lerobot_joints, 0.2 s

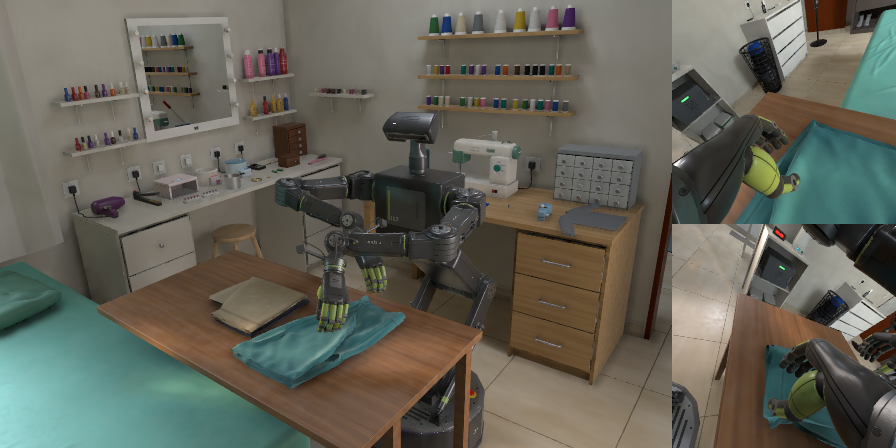R joints 97 29 -104 126 -119 43 -131, 339 53 869, -3 11 -99, 44 90 8, 48, tips 15 15 124, 21 78 126, 4 78 126, -13 78 122, -28 81 110. L joints 88 17 -87 72 47 -88 114, 659 106 899, 25 -19 -95, -59 -80 1, 47, tips 15 -16 124, 21 -78 126, 4 -78 125, -13 -78 121, -28 -81 109. Torso joints 328. Base. Camera 1559 1021 1644, -69 -64 -34, -67 74 -5
{"right_j1.pos": 96.9, "right_j2.pos": 28.6, "right_j3.pos": -103.9, "right_j4.pos": 126.5, "right_j5.pos": -119.2, "right_j6.pos": 43.1, "right_j7.pos": -130.8, "right_grip.pos": 50, "right_thumb_x.pos": 14.5, "right_thumb_y.pos": 15.0, "right_thumb_z.pos": 124.3, "right_index_x.pos": 21.0, "right_index_y.pos": 78.2, "right_index_z.pos": 125.7, "right_middle_x.pos": 4.2, "right_middle_y.pos": 78.2, "right_middle_z.pos": 125.6, "right_ring_x.pos": -12.8, "right_ring_y.pos": 78.1, "right_ring_z.pos": 121.5, "right_little_x.pos": -28.0, "right_little_y.pos": 80.7, "right_little_z.pos": 109.6, "left_j1.pos": 87.6, "left_j2.pos": 17.4, "left_j3.pos": -86.8, "left_j4.pos": 72.1, "left_j5.pos": 46.8, "left_j6.pos": -88.2, "left_j7.pos": 114.5, "left_grip.pos": 49, "left_thumb_x.pos": 14.9, "left_thumb_y.pos": -15.6, "left_thumb_z.pos": 124.3, "left_index_x.pos": 21.1, "left_index_y.pos": -77.9, "left_index_z.pos": 125.5, "left_middle_x.pos": 3.9, "left_middle_y.pos": -78.1, "left_middle_z.pos": 125.1, "left_ring_x.pos": -12.7, "left_ring_y.pos": -78.4, "left_ring_z.pos": 121.3, "left_little_x.pos": -27.9, "left_little_y.pos": -80.6, "left_little_z.pos": 109.2, "t1.pos": 328.3, "forward.pos": 0.0, "left.pos": 0.0, "turn_left.pos": 0.0}

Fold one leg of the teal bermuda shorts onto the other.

{"right_j1.pos": 96.5, "right_j2.pos": 30.0, "right_j3.pos": -103.0, "right_j4.pos": 127.1, "right_j5.pos": -120.6, "right_j6.pos": 47.5, "right_j7.pos": -123.6, "right_grip.pos": 50, "right_thumb_x.pos": 14.7, "right_thumb_y.pos": 15.0, "right_thumb_z.pos": 124.3, "right_index_x.pos": 21.0, "right_index_y.pos": 77.9, "right_index_z.pos": 125.7, "right_middle_x.pos": 4.3, "right_middle_y.pos": 77.8, "right_middle_z.pos": 125.5, "right_ring_x.pos": -12.8, "right_ring_y.pos": 78.3, "right_ring_z.pos": 121.6, "right_little_x.pos": -28.0, "right_little_y.pos": 80.4, "right_little_z.pos": 109.6, "left_j1.pos": 88.3, "left_j2.pos": 24.4, "left_j3.pos": -87.1, "left_j4.pos": 81.7, "left_j5.pos": 49.2, "left_j6.pos": -86.1, "left_j7.pos": 109.3, "left_grip.pos": 50, "left_thumb_x.pos": 15.0, "left_thumb_y.pos": -15.3, "left_thumb_z.pos": 124.3, "left_index_x.pos": 21.0, "left_index_y.pos": -78.1, "left_index_z.pos": 125.5, "left_middle_x.pos": 4.0, "left_middle_y.pos": -78.2, "left_middle_z.pos": 125.0, "left_ring_x.pos": -12.7, "left_ring_y.pos": -78.6, "left_ring_z.pos": 121.3, "left_little_x.pos": -27.9, "left_little_y.pos": -80.7, "left_little_z.pos": 109.1, "t1.pos": 328.9, "forward.pos": 0.1, "left.pos": 0.0, "turn_left.pos": 0.0}
